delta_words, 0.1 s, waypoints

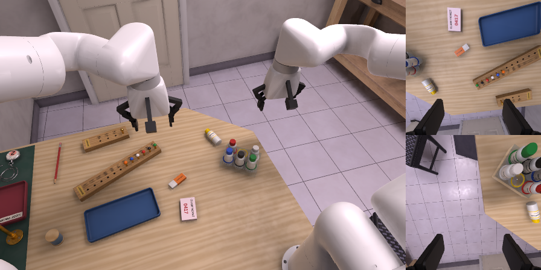R 244 609 652, 0 100 0, -98 0 -18, 89. L -138 552 511, 0 100 0, -98 0 -18, 89. Camera 1625, 0 76 65, 100 0 0

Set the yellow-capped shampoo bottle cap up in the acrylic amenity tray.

R left 23 down 2 tipnear 1 cw 13 close 42 L right 0
